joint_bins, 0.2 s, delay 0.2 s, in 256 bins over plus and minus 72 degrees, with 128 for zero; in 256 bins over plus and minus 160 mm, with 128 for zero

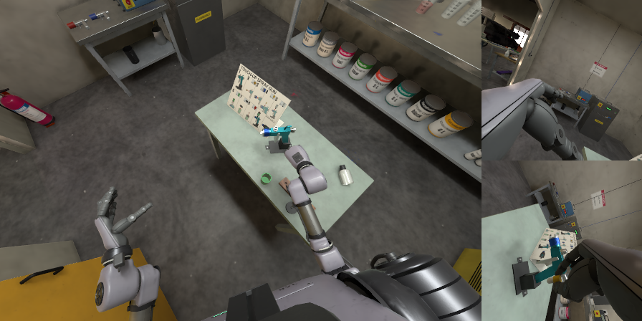R joints -20 6 119 -11 -44 -20, 424 -347 254, 35 -47 -81, 92 35 19, 1, tips 14 36 124, 21 58 125, 5 44 63, -12 42 56, -28 39 51. L joints -40 23 139 -36 -25 121, 383 286 452, 78 -52 -36, -61 -77 -22, 96, tips 15 12 123, 26 -105 124, 5 -106 125, -16 -106 122, -40 -102 103. Torso joints 711. Base. Head -18 69. Camera 213 -17 958, 34 -11 -93, -31 -95 0

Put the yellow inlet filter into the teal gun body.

144 130 119 139 122 118 0 128 128 128 128 128 128 128 128 128 128 128 128 128 128 128 128 128 128 128 128 128 255 128 128 128 128 128 128 128 128 128 128 128 128 128 128 128 128 128 128 128 128 128
